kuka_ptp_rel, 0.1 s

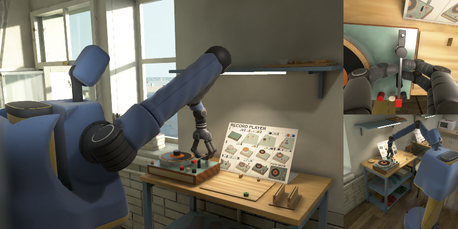R joints 123 5 -127 95 -58 27 -107, 783 61 101, 4 -6 -100, 23 -97 6, 5, tips 0 -15 158, 15 12 160, -15 12 159. Torso joints 604. Base. Camera -401 -1168 623, 61 78 -15, 78 -62 -3

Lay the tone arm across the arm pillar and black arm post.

GRIP(11.6)
SET_thumb({thumb_x 0.0, thumb_y -1.8, thumb_z -0.6})
SET_index({index_x 0.0, index_y 1.7, index_z -0.6})
SET_middle({middle_x 0.0, middle_y 1.4, middle_z -0.8})
